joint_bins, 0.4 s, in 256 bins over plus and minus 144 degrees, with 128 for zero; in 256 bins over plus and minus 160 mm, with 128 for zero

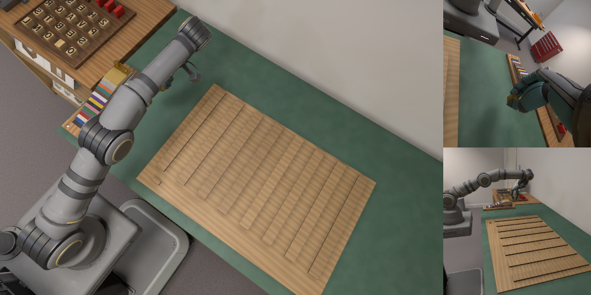R joints -1 56 0 35 29 113 -126, 526 78 989, 0 1 -100, -68 73 0, 10, tips 13 28 104, 18 50 105, 4 51 105. Torso joints 511. Base. Camera 245 -302 1702, 30 17 -94, 58 -82 4

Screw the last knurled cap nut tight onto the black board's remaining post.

128 128 128 128 128 128 128 0 128 128 128 128 128 128 128 128 128 128 127 213 128
